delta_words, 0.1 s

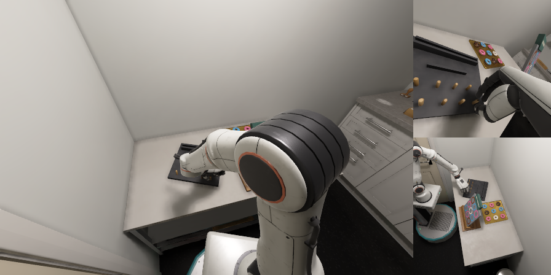R 20 726 442, 2 100 -2, 64 1 77, 16, tips 21 48 176, 34 85 178, 9 85 178, -14 57 94, -31 55 85. Base. Head 8 45. Camera 799, 0 70 71, 100 0 0

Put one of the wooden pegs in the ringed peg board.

R down 4 away 1 close 2t500503500i500498500m500498500r500500500l500500500 B500500500
